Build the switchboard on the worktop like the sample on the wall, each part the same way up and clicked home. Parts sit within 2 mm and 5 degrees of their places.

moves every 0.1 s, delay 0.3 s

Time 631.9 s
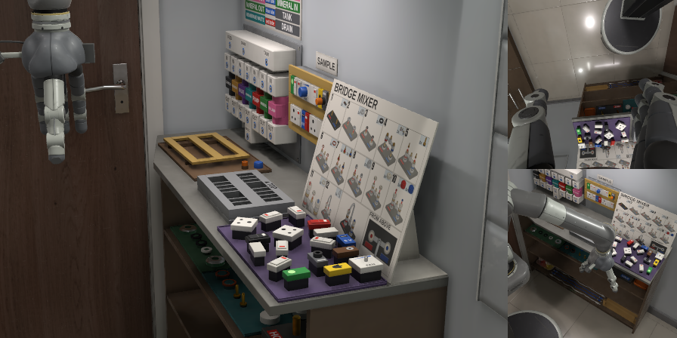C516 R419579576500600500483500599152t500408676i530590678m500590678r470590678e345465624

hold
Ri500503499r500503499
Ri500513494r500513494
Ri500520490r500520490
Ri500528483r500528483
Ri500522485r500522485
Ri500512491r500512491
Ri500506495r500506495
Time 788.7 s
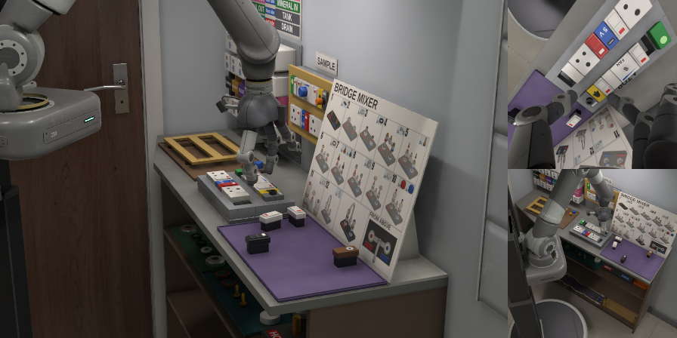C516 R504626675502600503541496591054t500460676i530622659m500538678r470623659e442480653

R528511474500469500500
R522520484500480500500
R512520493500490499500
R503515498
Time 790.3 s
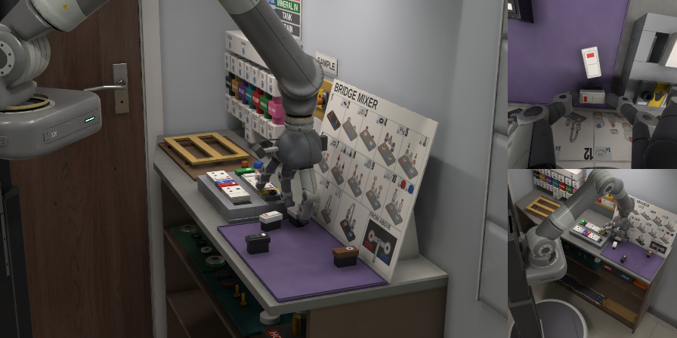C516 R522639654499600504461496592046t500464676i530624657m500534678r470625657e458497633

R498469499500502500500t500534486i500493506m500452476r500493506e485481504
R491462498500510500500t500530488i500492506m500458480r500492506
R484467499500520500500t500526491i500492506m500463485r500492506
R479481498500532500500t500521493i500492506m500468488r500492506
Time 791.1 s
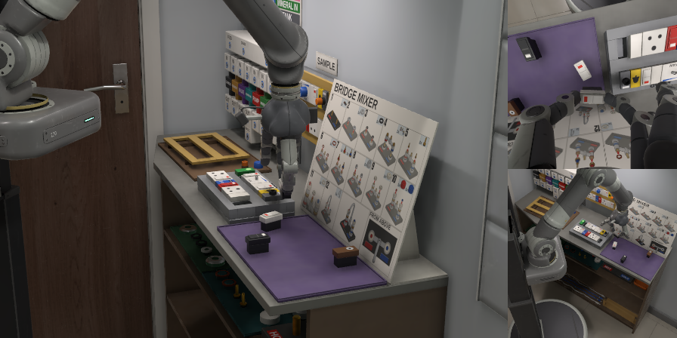C516 R516623653501600504490496599038t500469675i530613666m500530677r470613667e447484636

R480500501500545501500t500515496i500492504m500477493r500492504
R482500502499545500500t500514496m500479493
R483500502499546500500i500496502m500479494
R485500503500546501500t500513496i500496501m500480494r500496501
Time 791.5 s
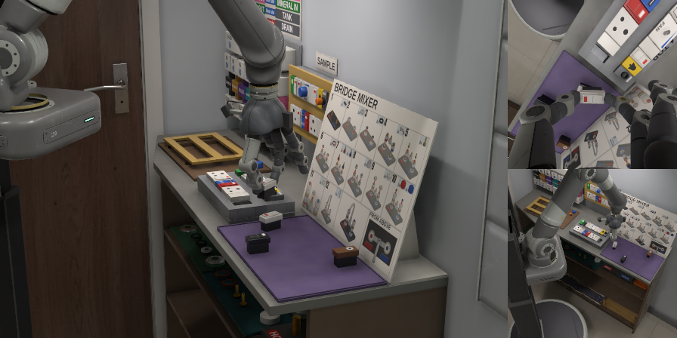C516 R504623653503600503563496577039t500468676i530602673m500530678r470602673e441478644

R486500503500546501500i500497501
R487500503500545500500t500513497r500498501
R488499504499545500500e490498525
R489500504499546500500e492500526
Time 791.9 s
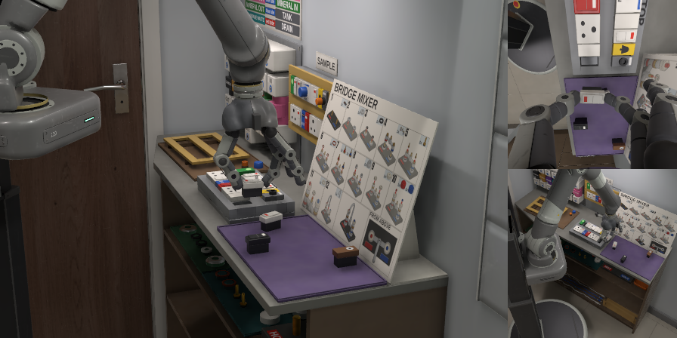C516 R498623654504600501596496527039t500468676i530597676m500530678r470597675e436475652

R491500505500546500500t500513497m500481495e493501523
R492500505500546500500t500512497m500482495
R493500505500545500500m500483495
R495500506499545500500t500511497
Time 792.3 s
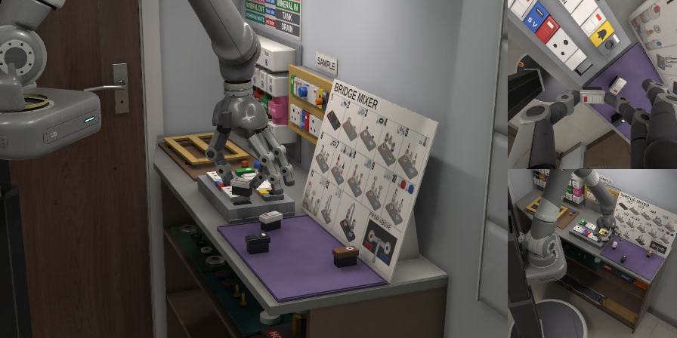C516 R492623655503600498587496450039t500468676i530595676m500530678r470595676e432475662

R496500506499546500500t500510497m500484495
R497500507500546500500m500485496
R498500507500545500500
R499500507500545500500m500484495
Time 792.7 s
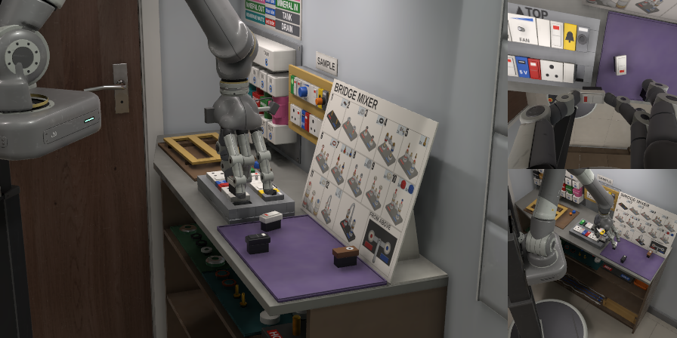C516 R489623658501600496534496406039t500468676i530595676m500530678r470595676e429476672

R501500508500546500500
R502500508499546500500
R504501508499545500500t500511497m500483495
R507502509500544500500t500512497m500482495
